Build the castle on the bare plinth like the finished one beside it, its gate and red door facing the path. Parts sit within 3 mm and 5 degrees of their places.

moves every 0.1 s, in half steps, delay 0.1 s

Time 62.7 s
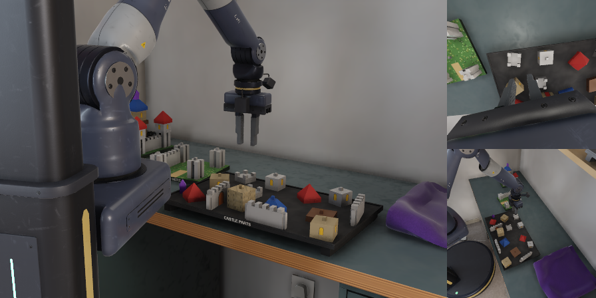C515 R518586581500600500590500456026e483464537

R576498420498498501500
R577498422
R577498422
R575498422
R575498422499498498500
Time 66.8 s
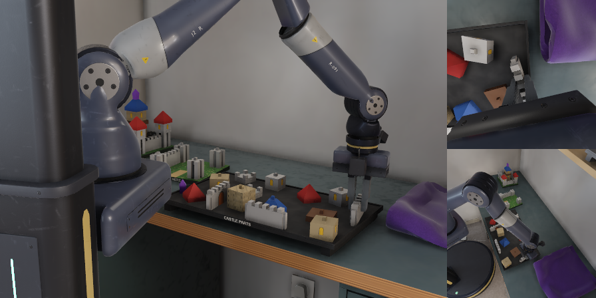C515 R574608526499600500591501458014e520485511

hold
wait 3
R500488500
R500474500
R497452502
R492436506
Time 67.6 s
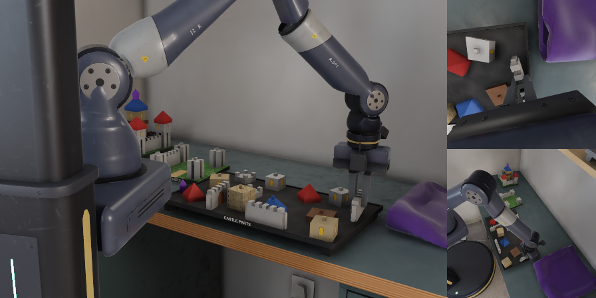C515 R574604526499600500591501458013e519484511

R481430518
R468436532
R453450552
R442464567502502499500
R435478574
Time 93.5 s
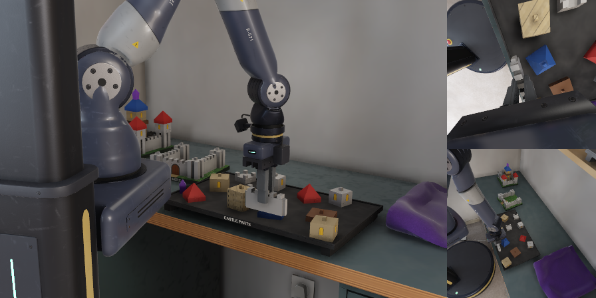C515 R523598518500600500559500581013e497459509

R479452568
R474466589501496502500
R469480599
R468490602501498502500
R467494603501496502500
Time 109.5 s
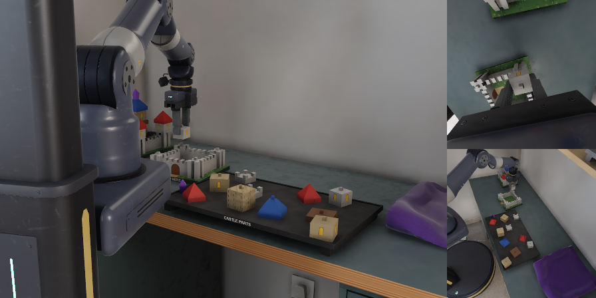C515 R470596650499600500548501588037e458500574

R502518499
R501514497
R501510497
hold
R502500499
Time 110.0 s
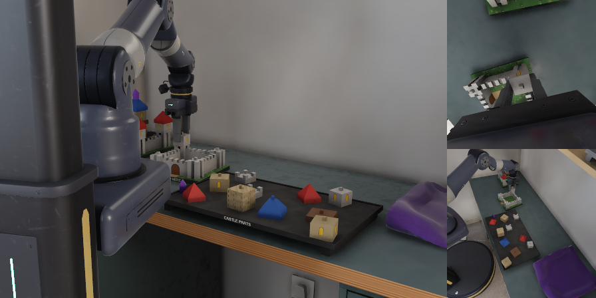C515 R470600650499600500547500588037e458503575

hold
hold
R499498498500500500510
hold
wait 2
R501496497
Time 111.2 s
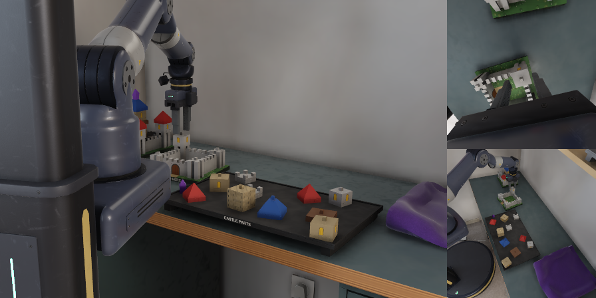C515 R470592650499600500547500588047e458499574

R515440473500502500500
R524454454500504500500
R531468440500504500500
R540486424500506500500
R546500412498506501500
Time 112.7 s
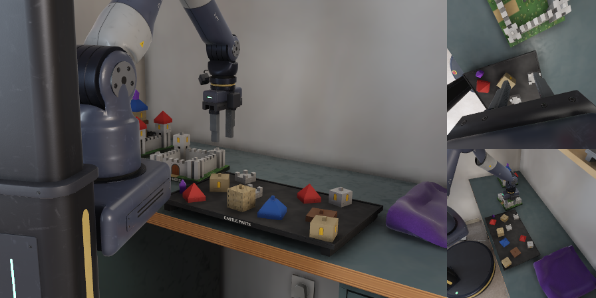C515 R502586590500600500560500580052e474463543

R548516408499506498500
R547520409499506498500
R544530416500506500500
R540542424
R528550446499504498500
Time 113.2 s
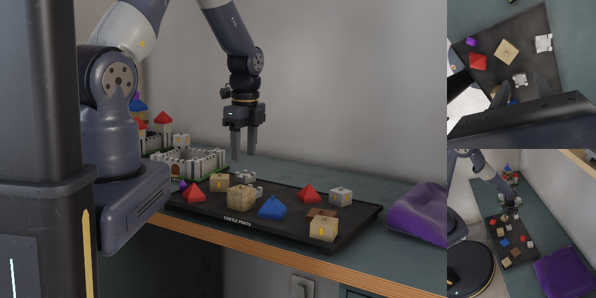C515 R515592567499600501564500577052e483461533

R517548469
R507542485
R502536492
R501520497
hold
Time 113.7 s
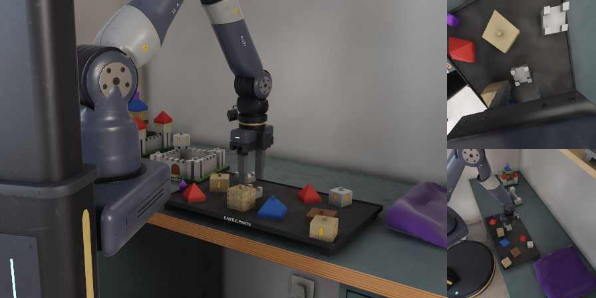C515 R518604560500600500565500576052e492468535

hold
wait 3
R497500499
hold
R498500501
hold
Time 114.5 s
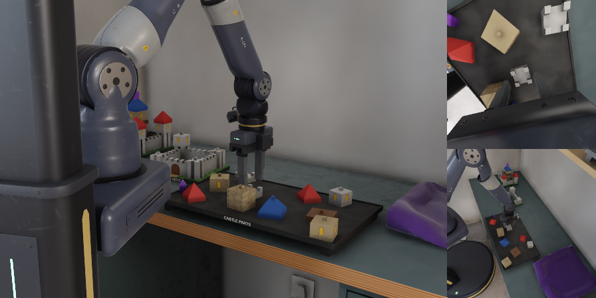C515 R518604560500600500565500576052e492468536

hold
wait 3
R499508498
R499518498
R499526498
R501530497
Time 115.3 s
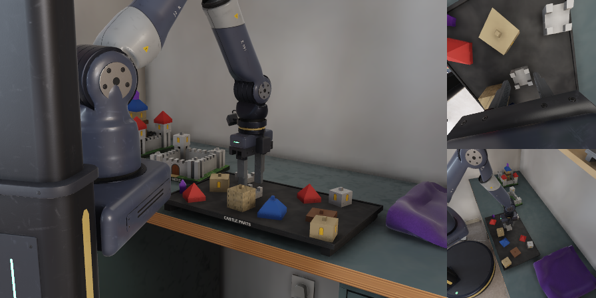C515 R518607561500600500565500576052e493470537

R502526499
R500520500
hold
hold
hold
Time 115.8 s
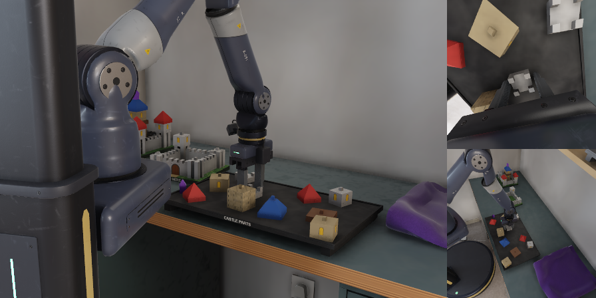C515 R518612560500600500565500576052e496474539

R499500498500500500460
R499500498500500500460
R500500500500500500460
R500500500500500500460
R499500498500500500490
R499500498501500502490
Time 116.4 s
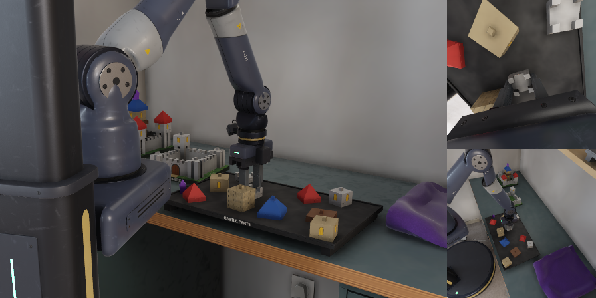C515 R518612561500600500565500576040e496474539

R499500498501500502490
hold
hold
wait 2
R499490498
R499476498
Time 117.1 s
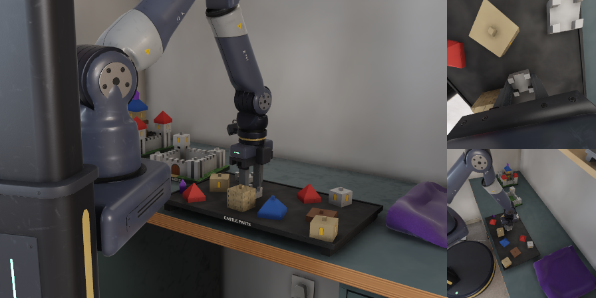C515 R518612560499600500565500576039e496474539

R498454501
R495438506
R483432514
R471436528500498500500
R455450544500494500500
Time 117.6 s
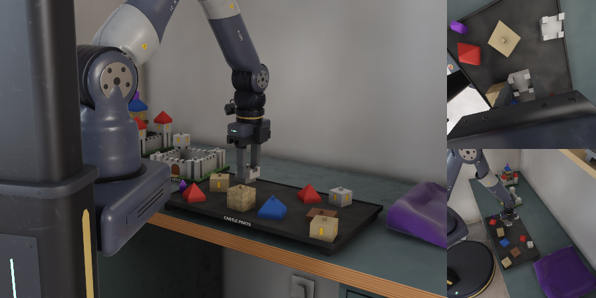C515 R515598563499600500565500576039e489466534

R441462558500494500500
R432476567500494500500
R429488569500492500500
R430494571500492500500
R430494571501494502500
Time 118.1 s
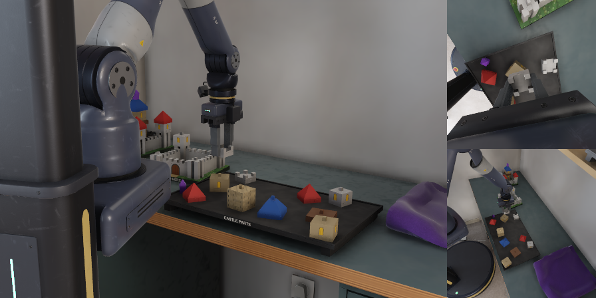C515 R499591579500600500560500580039e476461538

R429494569501494502500
R429494569501492502500
R430494571501492502500
R430492571500494500500
R429492569500494500500
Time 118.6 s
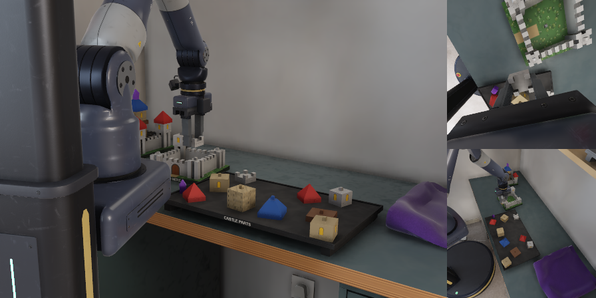C515 R479589599500600499555501584039e465464547

R429494569501492502500
R430500571501492502500
R431504569502494499500
R442514557502494499500
R455522544501494502500
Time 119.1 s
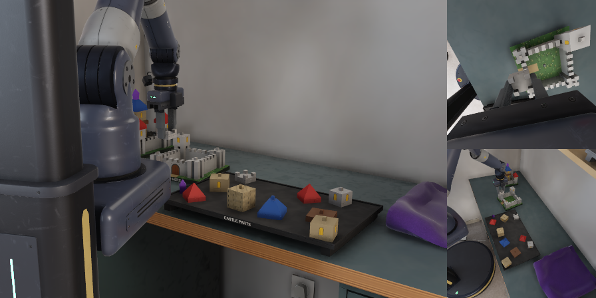C515 R460590618500600499550500587039e454471557

R474524525
R486522512
R495516503
R498512501
R502506499
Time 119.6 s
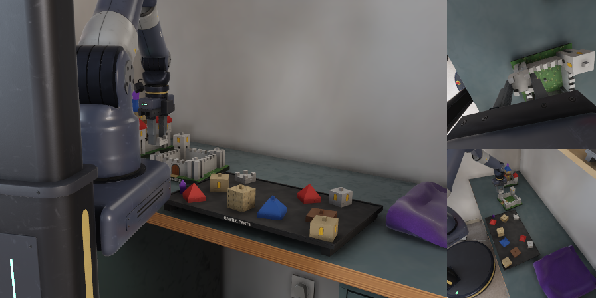C515 R455596623500600499548501588039e450477563

hold
hold
hold
hold
hold
R501498497
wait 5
R502512496
R503524498499498498500
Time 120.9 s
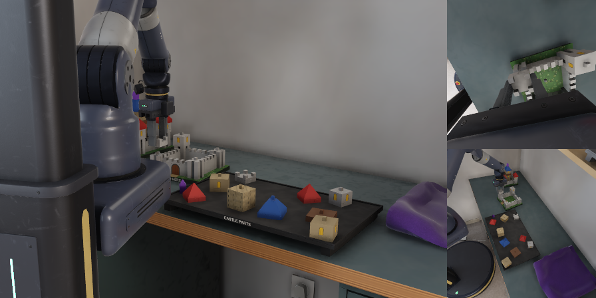C515 R455597623500600500548500588039e451478563

R502526499
R500520500
R501514497
R501510497
R501504497
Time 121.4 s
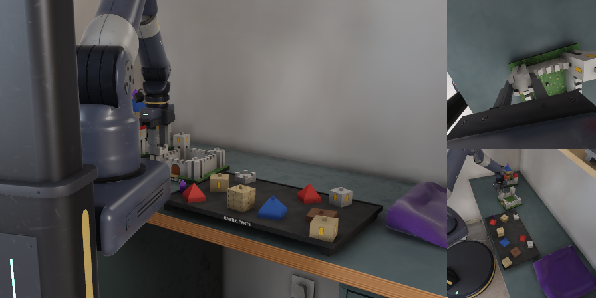C515 R455603623500600499547501588039e451481566

hold
hold
R501498497500500500510
hold
hold
hold
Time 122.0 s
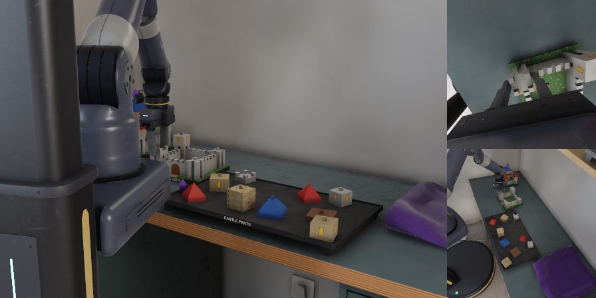C515 R455603623500600499547501588049e451482566

R502490499
R502474499
R501452497
R502432496
R510424490500502500500
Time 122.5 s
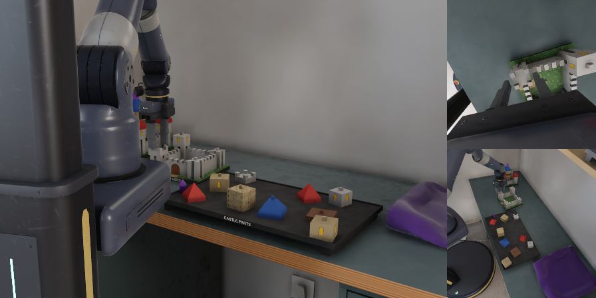C515 R455596623500600499547501588049e451479564

R525430483500504500500
R543444470500504500500
R565460457500506500500
R580478447500508500500
R588492441500510500500
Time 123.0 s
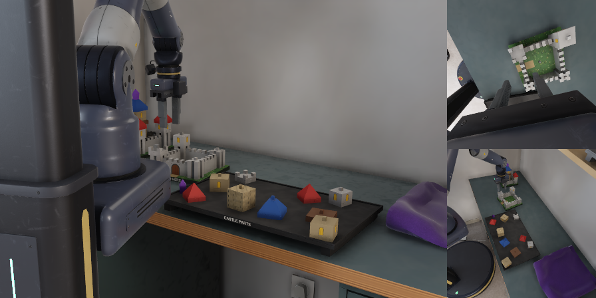C515 R467581616500600499551500586049e455467554

R593502438500510500500
R593506438500510500500
R593504441500510500500
R594504440500510500500
R592506439499508498500
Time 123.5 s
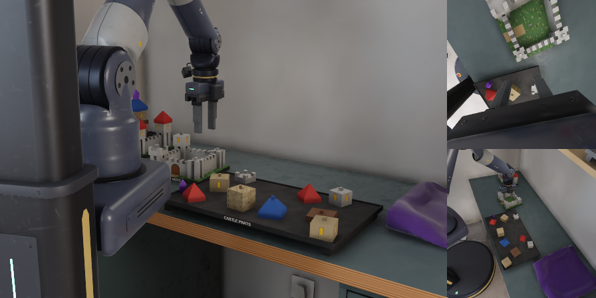C515 R492582600499600500559501581049e467463545

R592506439499508498500
R593506438500510500500
R593504438500510500500
R593504438499510498500
R594506440499510498500
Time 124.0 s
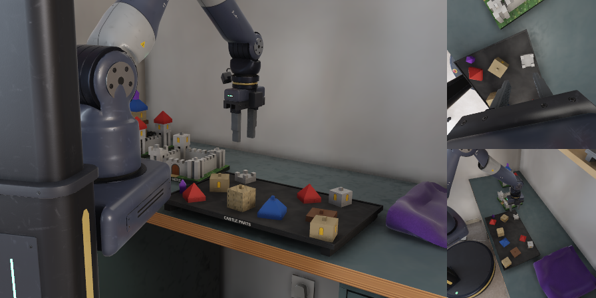C515 R517583583499600500565501576049e480463538

R592506439500510500500
R592506439502510499500
R592504439501508497500
R592506439499508498500
R590506440500510500500
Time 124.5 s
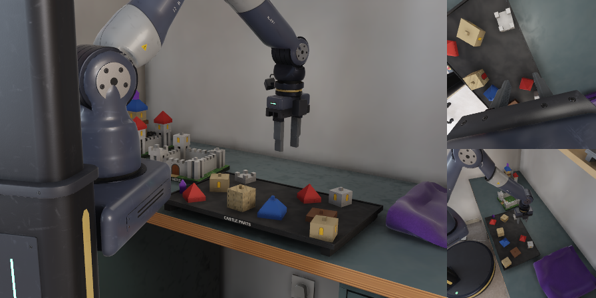C515 R542585567500600500572500570049e494466531

R590508440500510500500
R588516441499510498500
R582532446499508498500
R562542457500506500500
R541544472500504500500
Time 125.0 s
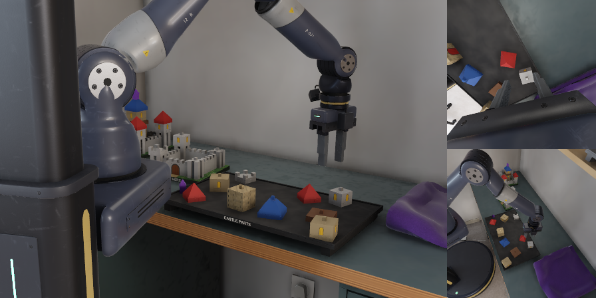C515 R566591552499600500577501563049e508475524

R521542485
R508540494499502498500
R502528499
R500512500
hold
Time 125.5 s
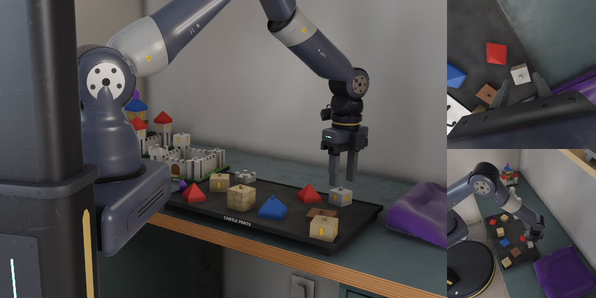C515 R570601550499600500579501562049e515484523

hold
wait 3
R496498501
hold
hold
hold
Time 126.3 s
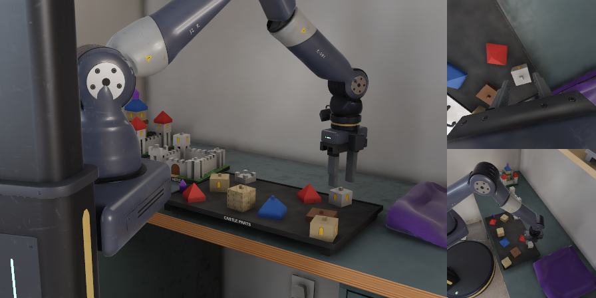C515 R570601550499600500579501562049e515484524

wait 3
R499510498
R499522498502500499500
R499528498
R499528498
R499526498
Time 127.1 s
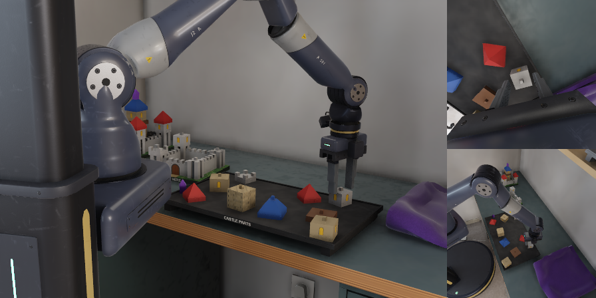C515 R570606550500600500578500562049e516486524

R500518500
R498510501
hold
hold
R499498498500500500460
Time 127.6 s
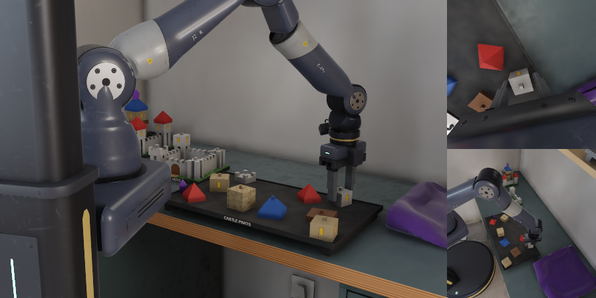C515 R570610550500600500579500562049e517489525

R499498498500500500460
R499500498500500500460
R499500498500500500462
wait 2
R497488499
R497474499
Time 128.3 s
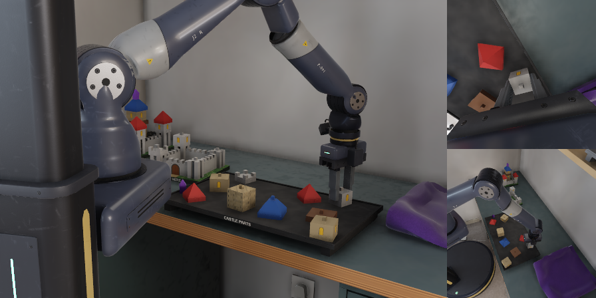C515 R570610550500600500579500562037e517489525

R497454502
R495438506
R484432519500498500500
R471436532500496500500
R455450548500492500500
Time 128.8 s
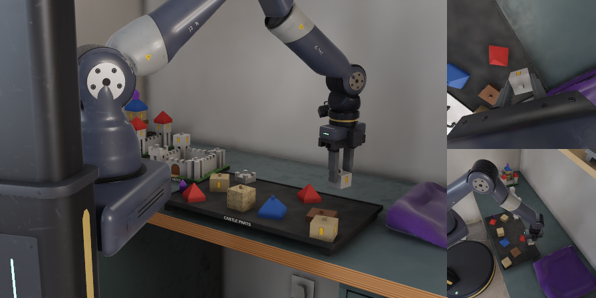C515 R568597552500600500578500562037e512481524

R445462565500490500500
R438478572501490502500
R436488576501490502500
R433492578500490500500
R431496577500490500500
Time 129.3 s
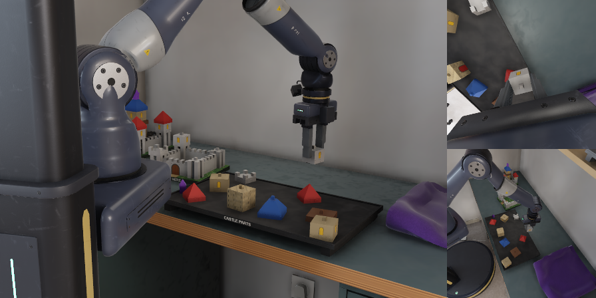C515 R554589569499600500573500569037e502474531

R433496578500490500500
R434494577500490500500
R434494577501488502500
R434494577501488502500
R433494578502490499500
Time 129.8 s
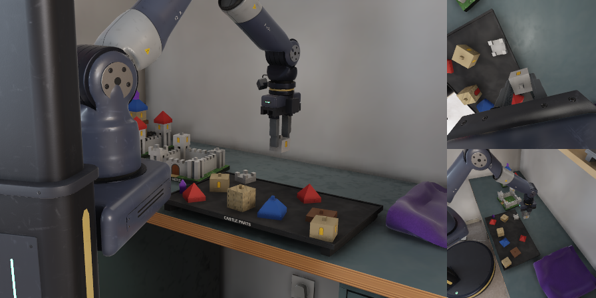C515 R536587590500600500566501576037e492474542

R431494577502490499500
R434494577501490502500
R436494576501490502500
R434494577500488500500
R433494576500488500500
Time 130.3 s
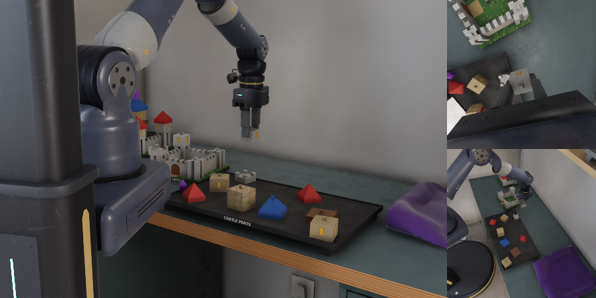C515 R518586611500600500558500582037e483477553

R431498577500490500500
R436504573503490501500
R445514565503490501500
R458524548500492500500
R473526531500496500500
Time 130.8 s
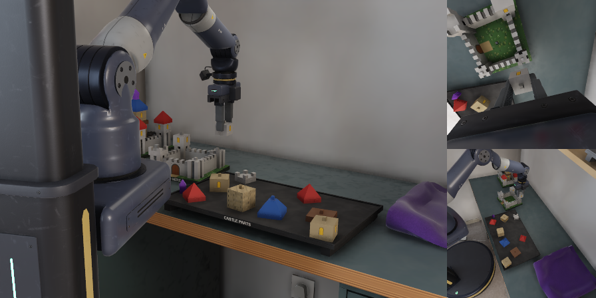C515 R501588631500600500549500587037e474486563

R486522515
R497516502
R500514500
hold
R499500498
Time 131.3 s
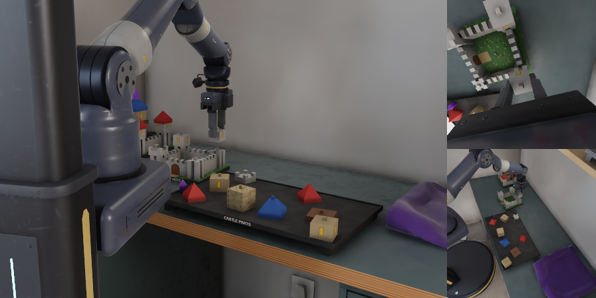C515 R497594636500600500548500588037e472491567

hold
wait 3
R502498499
R503498498
hold
hold
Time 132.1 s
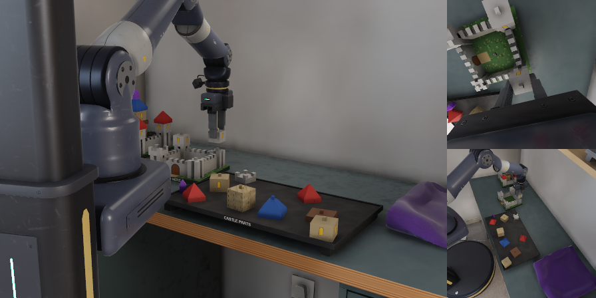C515 R497594636500600500548500588037e472492567

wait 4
R501512497
R501526497
R501528497
R500520500502500499500
R500514500
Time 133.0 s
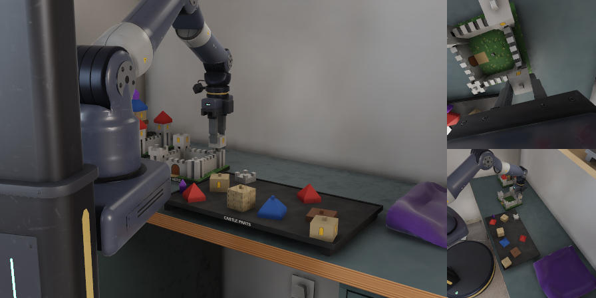C515 R497598635500600500548500588037e473494568

R501510497
R501504497
hold
hold
hold
R499500498500500500510
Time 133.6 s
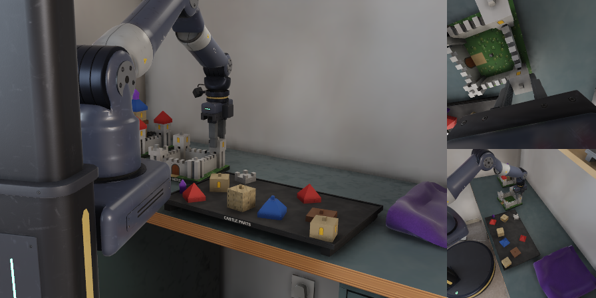C515 R497600636500600500548500588037e473495569

hold
hold
hold
R502496499
R502482499
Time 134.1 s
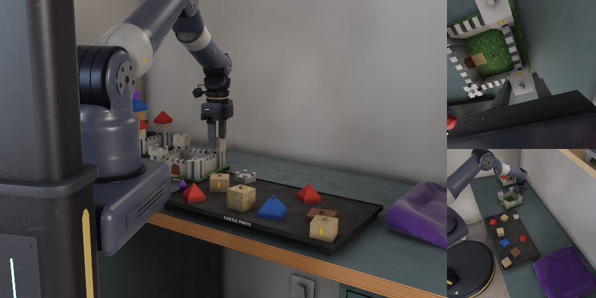C515 R497601636500600500548500588047e473495569

R501464497
R499442496
R502428492500500500505
R506432484500502500500
R512446472500506500500
